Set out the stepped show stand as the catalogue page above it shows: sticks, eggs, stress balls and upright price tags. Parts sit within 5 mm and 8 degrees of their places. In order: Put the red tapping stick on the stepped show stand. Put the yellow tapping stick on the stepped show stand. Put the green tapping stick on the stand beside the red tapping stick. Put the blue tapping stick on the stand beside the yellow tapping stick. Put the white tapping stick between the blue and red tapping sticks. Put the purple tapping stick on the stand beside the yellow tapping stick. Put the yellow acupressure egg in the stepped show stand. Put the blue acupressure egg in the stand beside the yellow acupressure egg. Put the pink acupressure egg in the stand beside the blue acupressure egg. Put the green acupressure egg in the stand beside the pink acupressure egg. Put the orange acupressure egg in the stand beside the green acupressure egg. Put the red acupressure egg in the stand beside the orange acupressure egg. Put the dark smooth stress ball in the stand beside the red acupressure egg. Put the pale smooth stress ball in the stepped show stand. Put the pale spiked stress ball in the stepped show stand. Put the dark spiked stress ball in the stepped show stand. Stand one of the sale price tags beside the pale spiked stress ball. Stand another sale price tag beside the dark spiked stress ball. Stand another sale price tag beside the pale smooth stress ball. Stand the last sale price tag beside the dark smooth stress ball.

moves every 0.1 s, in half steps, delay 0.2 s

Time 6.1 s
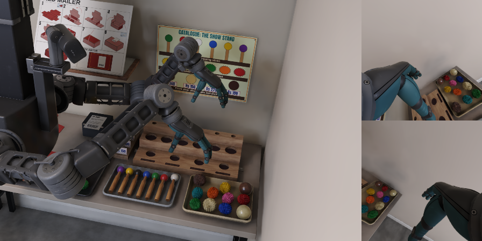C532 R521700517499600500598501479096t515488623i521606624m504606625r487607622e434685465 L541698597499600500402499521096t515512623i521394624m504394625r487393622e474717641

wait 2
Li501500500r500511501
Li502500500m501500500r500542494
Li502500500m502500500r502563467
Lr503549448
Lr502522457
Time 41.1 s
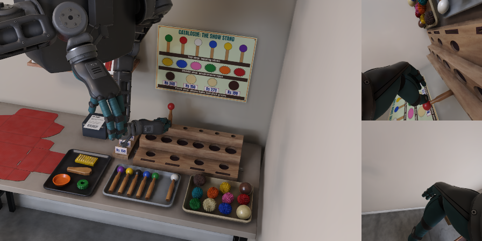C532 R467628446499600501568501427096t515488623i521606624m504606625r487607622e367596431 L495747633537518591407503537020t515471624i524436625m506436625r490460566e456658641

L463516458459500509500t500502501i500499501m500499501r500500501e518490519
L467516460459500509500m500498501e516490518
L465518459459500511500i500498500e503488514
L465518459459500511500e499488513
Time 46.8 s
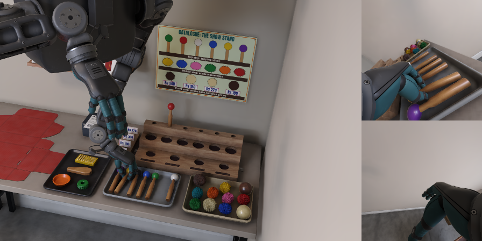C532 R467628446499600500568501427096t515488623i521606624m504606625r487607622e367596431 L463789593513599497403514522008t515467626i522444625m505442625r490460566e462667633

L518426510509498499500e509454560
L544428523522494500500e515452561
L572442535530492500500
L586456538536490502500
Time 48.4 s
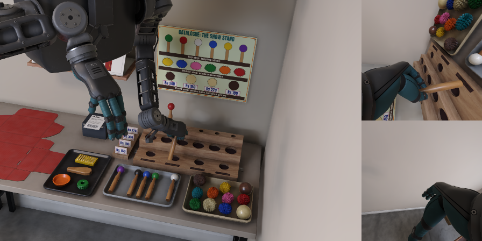C532 R467628446499600500568501427096t515488623i521606624m504606625r487607622e366596431 L515753621503571571400499505008t514467626i522445625m504443625r490460566e475654652

L590466545539490501500i499502500e533524479
L592466545539490501500i499500500e511530470
L589466546539490501500i500499500e508532466
L587468546539490501500e514534462
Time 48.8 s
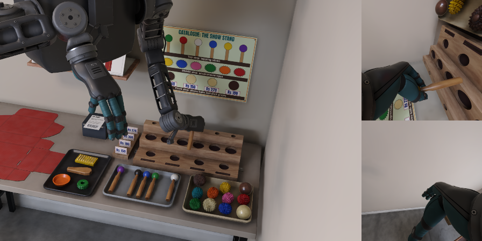C532 R468628446499600500568501427096t515488623i521606624m504606625r487607622e367596431 L536744633496546589400498497007t514466626i520446625m504443625r490460566e482660648

L589468546539492501500i501499500e530530465
L582478543534492501500
L571490539530494502500
L548506525520496500500
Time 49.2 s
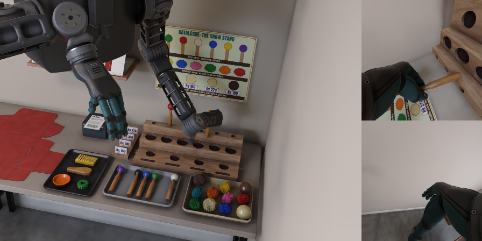C532 R467628446499600500568501427096t515488623i521606624m504606625r487607622e367596431 L551738641490524596401498490007t514466626i521445625m504443625r490460566e485665642

L523516512511498500500
L506514502
hold
hold
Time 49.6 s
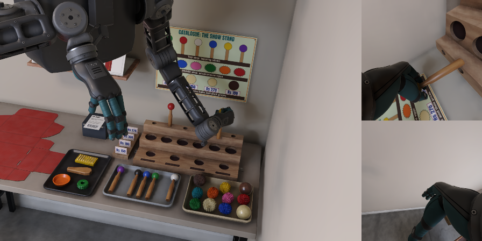C532 R467628446499600500568501427096t515488623i521606624m504606625r487607622e367596431 L561737646486509599401500486008t514466626i521444625m504443625r490460566e493669636

hold
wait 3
L500494500
L500488500
L500480500
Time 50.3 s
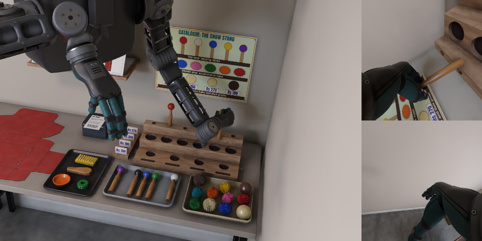C532 R467628446499600500568501427096t515488623i521606624m504606625r487607622e366596431 L561738646486509599401499486008t514466626i521444625m504443625r490460566e493669636

L499476502
L501478509
L500486520
L499494523
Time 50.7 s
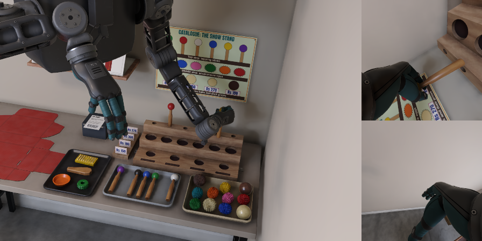C532 R467628446499600501568501427096t515488623i521606624m504606625r487607622e366596431 L561734647486509599401500486008t514466626i521444625m504443625r490460566e492667639

L500498522
L501500513
hold
L500500500
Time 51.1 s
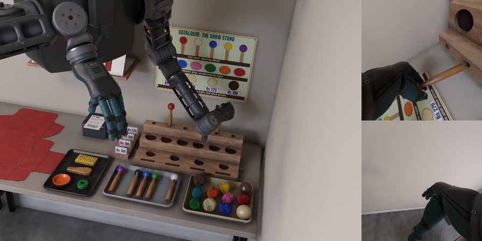C532 R467628446499600501568501427096t515488623i521606624m504606625r487607622e366596431 L561732651486509599401499486008t514466626i521444625m504443625r490460566e492665641

hold
hold
hold
hold
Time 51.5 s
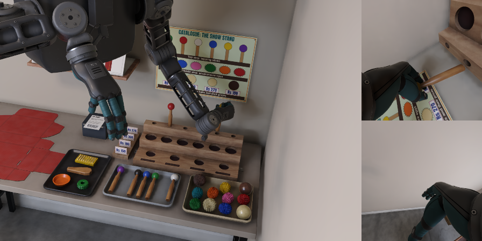C532 R467628446499600501568501427096t515488623i521606624m504606625r487607622e366596431 L561732651486509599401499486008t514466626i521444625m504443625r490460566e492665641

hold
hold
hold
hold
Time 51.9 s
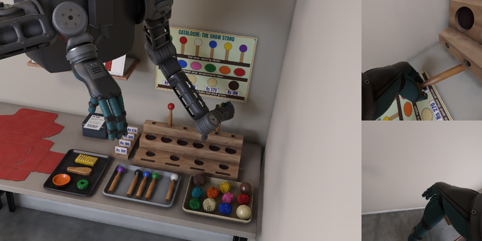C532 R467628446499600500568501427096t515488623i521606624m504606625r487607622e366596431 L561732651486509599401499486008t514466626i521444625m504443625r490460566e492665641

hold
hold
hold
L501504503
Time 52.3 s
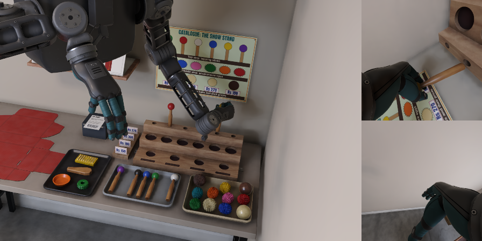C532 R467628446499600500568501427096t515488623i521606624m504606625r487607622e367596431 L561732651486509599401499486008t514466626i521444625m504443625r490460566e492665641

L501510503
L502514501
L501514498
L500512500
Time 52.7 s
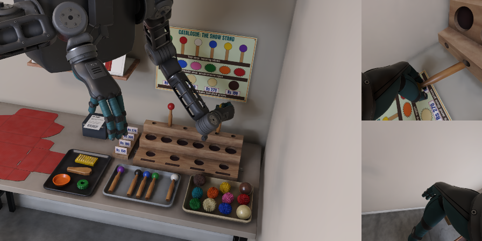C532 R467628446499600501568501427096t515488623i521606624m504606625r487607622e367596431 L561734652486509599401499486008t514466626i521444625m504443625r490460566e492666640

L499508502
hold
L500502500
hold
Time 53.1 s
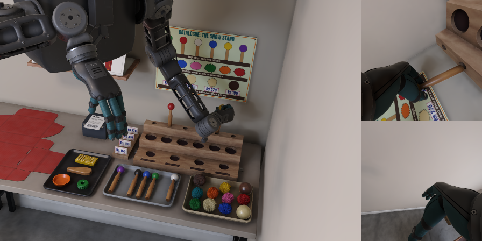C532 R467628446499600500568501427096t515488623i521606624m504606625r487607622e367596431 L561736651486509599401500486008t514466626i521444625m504443625r490460566e492667639

hold
Lm500501500
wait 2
L498494499
L499490497m500500499
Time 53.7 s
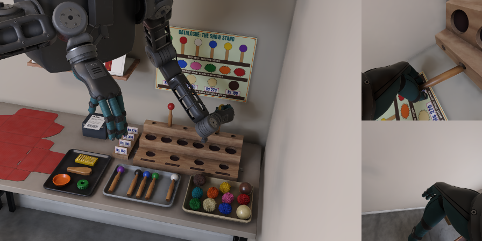C532 R467628446499600501568501427096t515488623i521606624m504606625r487607622e366596431 L561736651486509599401499486007t514466626i521444625m504443626r490460566e492667639

L499490493
L499494487
L496498483
L497498486m500500501
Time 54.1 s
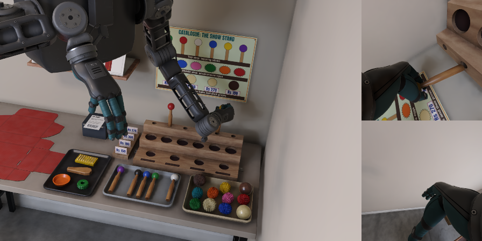C532 R467628446499600501568501427096t515488623i521606624m504606625r487607622e366596431 L561734650486509599401499486007t514466626i521444625m504443625r490460566e492666639

L499500491
hold
hold
hold
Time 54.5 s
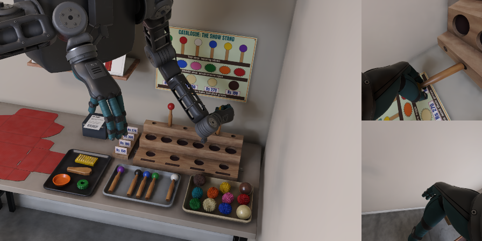C532 R467628446499600500568501427096t515488623i521606624m504606625r487607622e366596431 L561734648486509599401499486007t514466626i521444625m504443626r490460566e492667638

hold
hold
L498500504
L498500506
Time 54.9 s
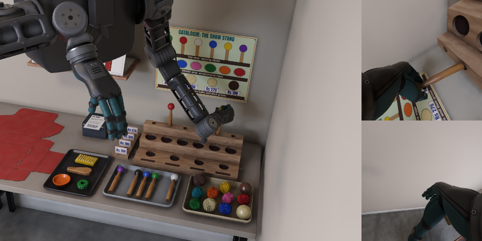C532 R467628446499600500568501427096t515488623i521606624m504606625r487607622e366596431 L561734648486509599401499486007t514466626i521444625m504443626r490460566e492667638

L498504506
L498508504
L499510502
L500508500
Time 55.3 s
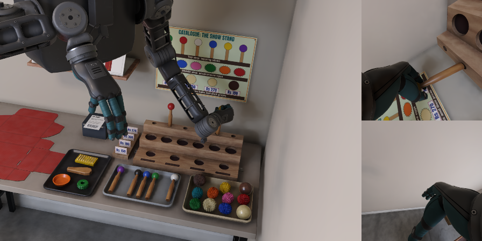C532 R467628446499600501568501427096t515488623i521606624m504606625r487607622e366596431 L561735649486509599401499486007t514466626i521444625m504443626r490460566e492667639

hold
hold
hold
hold
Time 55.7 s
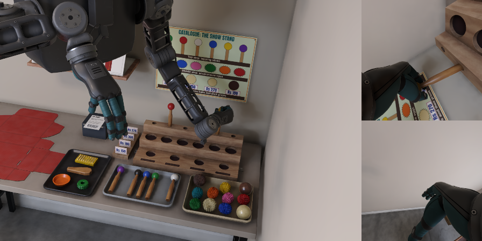C532 R467628446499600500568501427096t515488623i521606624m504606625r487607622e366596431 L560736649486509599401499486007t514466626i521444625m504443626r490460566e492668638

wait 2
L498506506
L493514510
L493520512
L493524510
L497524507
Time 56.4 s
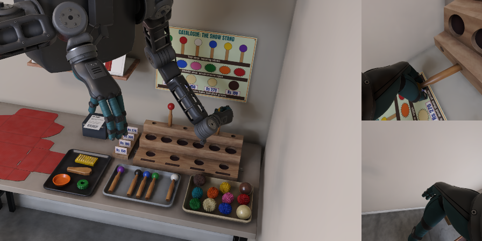C532 R467628446499600501568501427096t515488623i521606624m504606625r487607622e366596431 L560737650486509599401500486007t514466626i521444625m504443626r490460566e492668638

L498520504e510506491
L500512500
hold
hold
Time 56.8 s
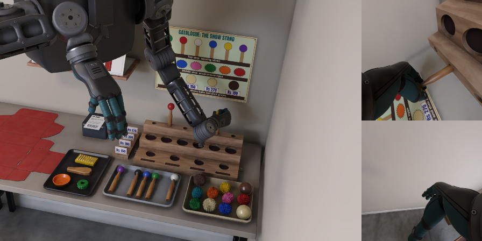C532 R467628446499600500568501427096t515488623i521606624m504606625r487607622e367596431 L559742652486509599401499486007t514466626i521444625m504443626r490460566e492669636

hold
hold
Lt500503499i499497500m500497500
hold
Lt500505499i499497500m500497500
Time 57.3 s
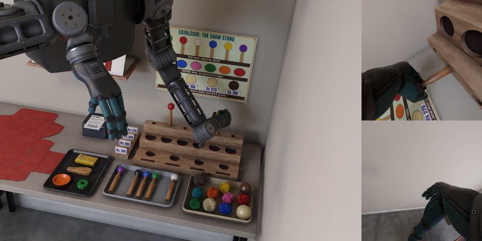C532 R467628446499600500568501427096t515488623i521606624m504606625r487607622e367596431 L559742652486509599401500486008t514466625i521444625m504443626r490460566e493669636

Lt499507500i500497500m500497500
Lt499509500i500497500m500497500
Lt499509500i500497500m500497500
Li500497500m500497500
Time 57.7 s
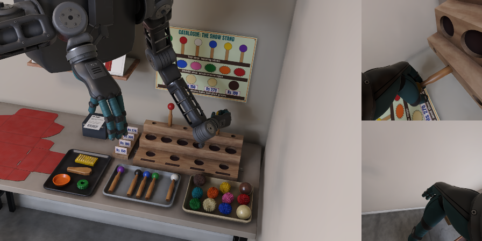C532 R467628446499600500568501427096t515488623i521606624m504606625r487607622e367596431 L559742652486509599401499486020t514474625i520440625m504438626r490460566e493669636

Li500497500m500497500
Li500497500m500497500
Li500497500m500497500
Li500497500m500497500
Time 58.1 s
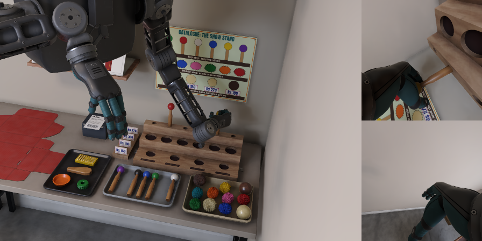C532 R467628446499600501568501427096t515488623i521606624m504606625r487607622e367596431 L559742652486509599401499486030t513480625i520436625m504435626r490460566e493669636

Li501496500m500497499
Li501496500m500496500
Li500496500m500496500
Li500495500m500496500
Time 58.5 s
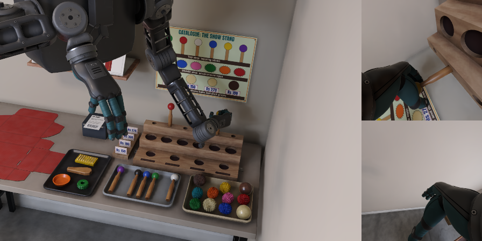C532 R467628446499600500568501427096t515488623i521606624m504606625r487607622e367596431 L559742652486509599401499486033t513480625i521432625m504431625r490460566e493669636

Lt502500500i503496500m502497500
hold
Lm502499500
hold
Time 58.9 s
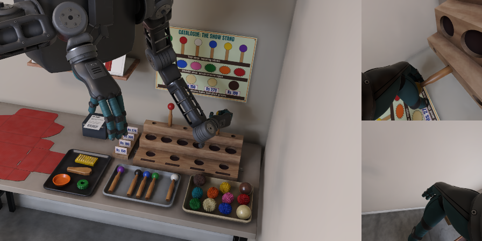C532 R467628446499600500568501427096t515488623i521606624m504606625r487607622e367596431 L559742652486509599401499486039t514480625i523427625m505427625r490460566e493669636

L500500494
L503500484
L505500463
L506500440
L503498421
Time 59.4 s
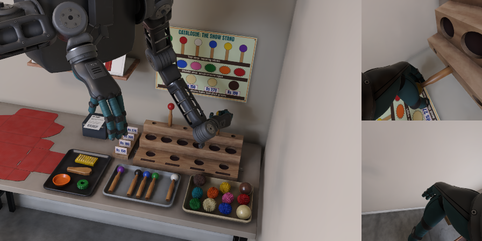C532 R467628446499600501568501427096t515488623i521606624m504606625r487607622e367596431 L559742650486509599401499486039t515480625i524426625m506426625r490460566e493670634

L494496417
L491496429
L492496451
L496496472
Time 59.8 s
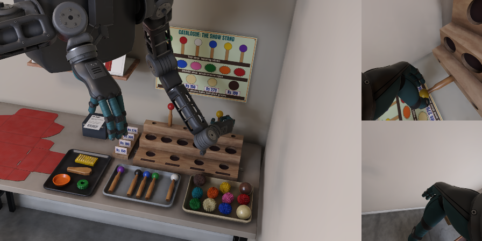C532 R467628446499600500568501427096t515488623i521606624m504606625r487607622e367596431 L560742636486509599401500486039t515480625i524426625m506426625r490460566e494673628

hold
hold
hold
hold
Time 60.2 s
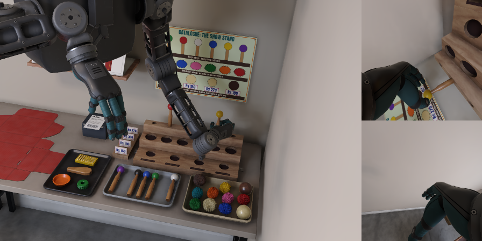C532 R467628446499600500568501427096t515488623i521606624m504606625r487607622e367596431 L558741629486509599401499486039t515480625i524426625m506426625r490460566e493675625

hold
hold
L499502502
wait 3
L493502495496500500500t500494500i500510500m500510500
L483504489491502501500
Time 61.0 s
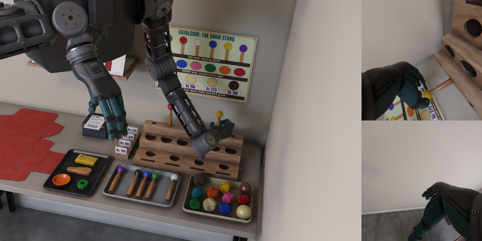C532 R467628446499600501568501427096t515488623i521606624m504606625r487607622e366596431 L558742629486509599401500486039t515480625i524426625m506426625r490460566e493675625

L466510479480504500500t500495500i500505500m500505500e474492520
L452516471473506502500t500495500i500503500m500503500
L441518464467508501500t500496500
L435520459462508501500t500497499m500502499
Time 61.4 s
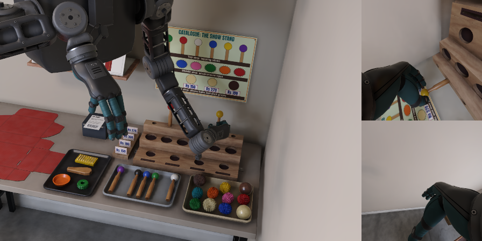C532 R467628446499600501568501427096t515488623i521606624m504606625r487607622e366596431 L554743626488518598401498488025t515474625i524435625m506434625r490460566e491674627

L431522458461508501500t501492498i499504499m500504498r500500498
L432522460461508501500t500499500i499500500m500500501r500500499
L432522460461508501500i500499500m500499501r500500501e455476529
L432522460460508503500r500500501
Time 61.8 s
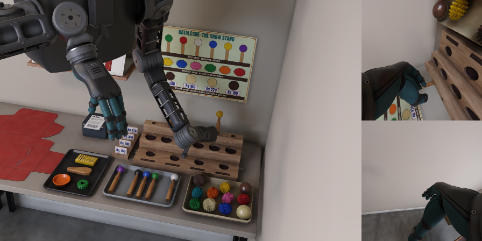C532 R467628446499600501568501427096t515488623i521606624m504606625r487607622e366596431 L539749617494546589400495496014t516467623i523438625m506438625r490460565e477670633

L433524459461508501500
L432524460461508501500
L434524461461508501500
L433522463460508503500
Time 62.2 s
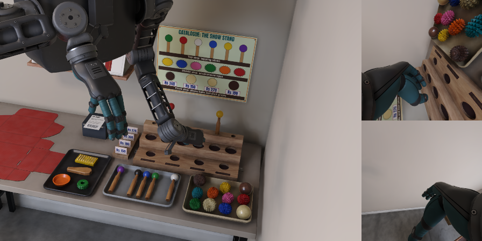C532 R467628446499600501568501427096t515488623i521606624m504606625r487607622e366596431 L527754609497566575400494502018t515470624i524437625m506436625r490460566e471666638

L432524460460508503500
L431524462461508501500
L433524463461508501500
L433526463460508503500
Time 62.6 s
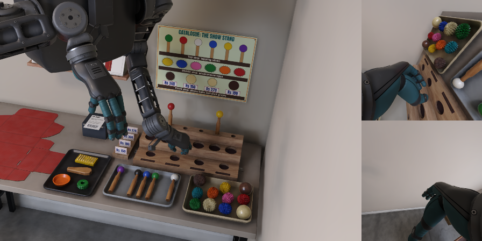C532 R467628446499600501568501427096t515488623i521606624m504606625r487607622e366596431 L512760600501586552401494510019t515470624i524437625m506436625r490460566e463659644

L435526464460508503500
L435528464461508501500
L439534465465508500500
L447542471469506502500
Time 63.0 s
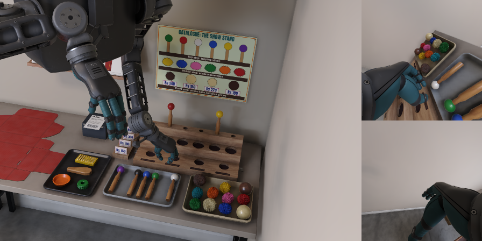C532 R467628446499600501568501427096t515488623i521606624m504606625r487607622e366596431 L499766591502596526402497517019t515470624i524437625m506436625r490460566e460655647

L466540479478504501500
L484532491
L495518496
hold
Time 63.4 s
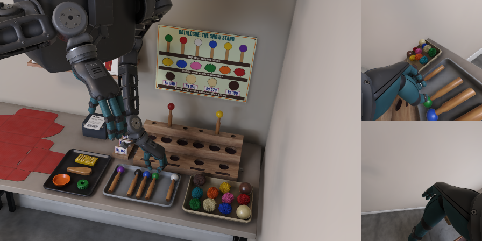C532 R467628446499600501568501427096t515488623i521606624m504606625r487607622e366596431 L491773586502599511402499520019t515470624i524437625m506436625r490460566e460656646

hold
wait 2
L502512501498500499500
L502528501
L502548501
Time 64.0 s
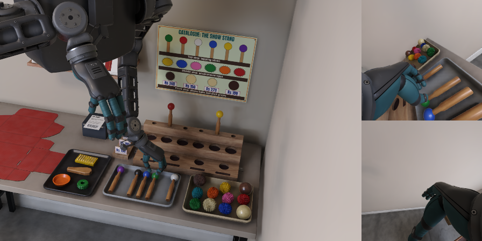C532 R467628446499600500568501427096t515488623i521606624m504606625r487607622e366596431 L491774586502599511402499520019t515470624i524437625m506436625r490460566e460657644

L500558500499500502500
L500550500
L500536500
L499522502
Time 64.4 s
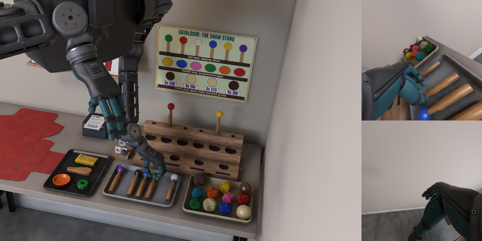C532 R467628446499600500568501427096t515488623i521606624m504606625r487607622e366596431 L491784586502600510402500520019t515470624i524437625m506436625r490460566e462663638

L499516502
L499508502
L500504500
hold
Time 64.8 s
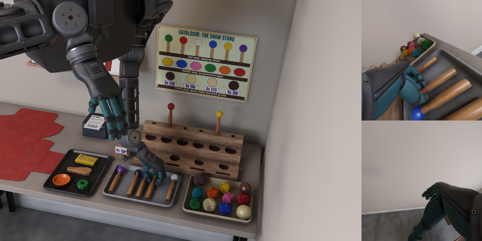C532 R467628446499600500568501427096t515488623i521606624m504606625r487607622e366596431 L491789587501600510402499520019t515470624i524437625m506436625r490460566e463665636

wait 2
Lt500495500i498503500m498503500
hold
Lt500494500i498503500m499503500
Lt500496500i499503500m499504500
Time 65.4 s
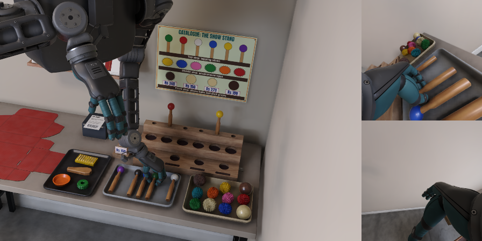C532 R467628446499600501568501427096t515488623i521606624m504606625r487607622e366596431 L491789587501600510402499520015t515468624i523438625m505438625r490460566e463665636

Lt500496500i499503500
Lt501494499m499504500
Lt501491498i500503500m500505499
Lt501489497m500505498
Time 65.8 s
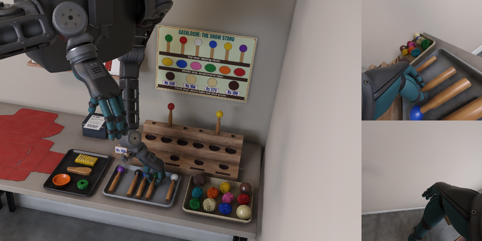C532 R467628446499600501568501427096t515488623i521606624m504606625r487607622e366596431 L491789587501600510402499520009t515464625i521440626m504441626r490460566e463665636

Lt500488497m501506497
Lt499490497
Lt499492497
hold
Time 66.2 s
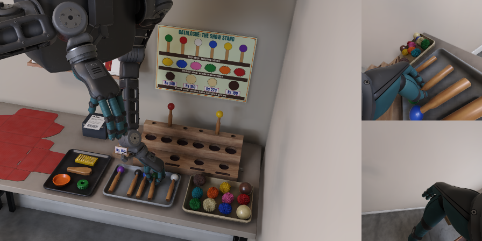C532 R467628446499600501568501427096t515488623i521606624m504606625r487607622e366596431 L491789587501600510402499520006t516462625i521439627m504442626r490460566e463665636

hold
L500488500
L500472500
L498446506503500499500
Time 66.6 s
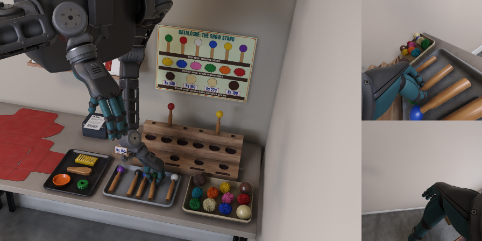C532 R467628446499600501568501427096t515488623i521606624m504606625r487607622e366596431 L491789587501600510402499520006t516462624i521440626m504443626r490460566e463665636

L497430512508502497500t498503501m500498501e488460543
L496428531519502495500t498509502m499494502e484460539
L497440549531500494500t497512503i500502500m499494503e480466526
L495454559538498492500t499505501i500502500m500498501
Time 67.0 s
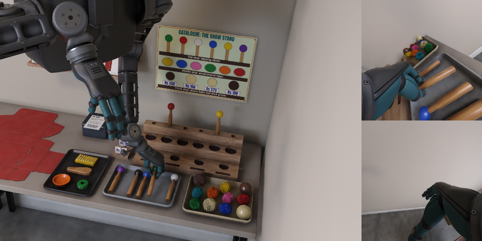C532 R467628446499600501568501427096t515488623i521606624m504606625r487607622e366596431 L491780588502599512402500521000t515458623i521442626m504446624r490460566e460659642

L496462561538500492500t500498500m500501500
L496464561538500492500t501494499m500502499e487484510
L495464563538500492500t502491498m500502499e507490514
L496464561539500490500t502491497i500502499e508492512
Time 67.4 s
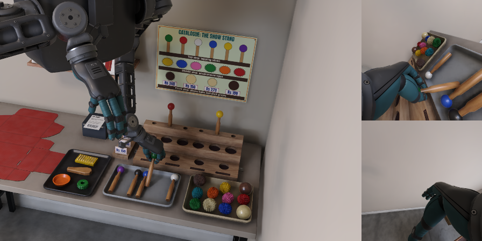C532 R467628446499600501568501427096t515488623i521606624m504606625r487607622e366596431 L490768601507592538402499521009t513466625i521443626m504441626r490460566e456653647

L495466563539500490500i500503499m501503498
L493466562538500492500t502494498m501504498
L495466563538500492500m501505497
L497466564538500492500m500505498
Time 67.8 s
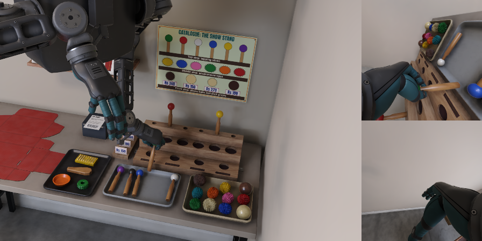C532 R468628446499600501568501427096t515488623i521606624m504606625r487607622e366596431 L490761613512581558402500521004t514461624i522442626m504442626r490460566e456651648

L497466564540500493500
L495466563540500493500e499498502
L497466564539500490500e507500505
L497466564539500490500e505500504
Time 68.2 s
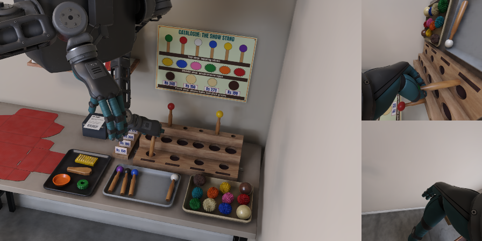C532 R467628446499600501568501427096t515488623i521606624m504606625r487607622e366596431 L489753626516562577402499521002t515461624i522443626m505444625r490460566e454649649

L496468566538500492500
L496468566538500492500
L496468566538500492500
L496468566538500492500
